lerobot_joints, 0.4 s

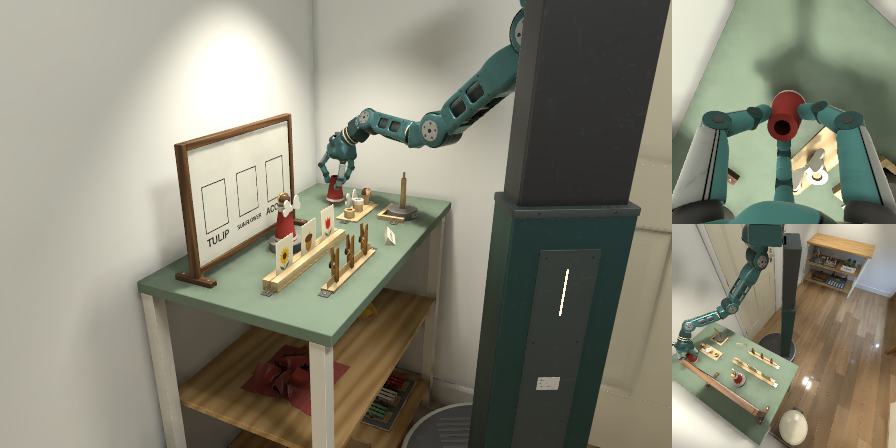R joints -37 41 53 29 -46 135, 560 418 74, 21 18 -96, -34 -91 -25, 34, tips 0 -25 152, 23 14 152, -20 12 152. Torso joints 717. Base. Camera -1028 458 548, 93 -2 -36, -3 -100 -1
{"j1.pos": -37.5, "j2.pos": 40.7, "j3.pos": 53.2, "j4.pos": 28.5, "j5.pos": -45.6, "j6.pos": 135.3, "grip.pos": 23, "thumb_x.pos": 0.0, "thumb_y.pos": -25.4, "thumb_z.pos": 151.6, "index_x.pos": 23.4, "index_y.pos": 13.5, "index_z.pos": 151.9, "middle_x.pos": -20.4, "middle_y.pos": 11.8, "middle_z.pos": 151.8, "t1.pos": 716.7, "forward.pos": 0.0, "left.pos": 0.0, "turn_left.pos": 0.0}

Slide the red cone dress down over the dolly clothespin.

{"j1.pos": -35.6, "j2.pos": 33.5, "j3.pos": 81.9, "j4.pos": 23.6, "j5.pos": -65.7, "j6.pos": 144.7, "grip.pos": 13, "thumb_x.pos": 0.0, "thumb_y.pos": -13.4, "thumb_z.pos": 146.7, "index_x.pos": 7.4, "index_y.pos": 4.3, "index_z.pos": 144.8, "middle_x.pos": -5.0, "middle_y.pos": 2.7, "middle_z.pos": 144.1, "t1.pos": 716.7, "forward.pos": 0.0, "left.pos": 0.0, "turn_left.pos": 0.0}
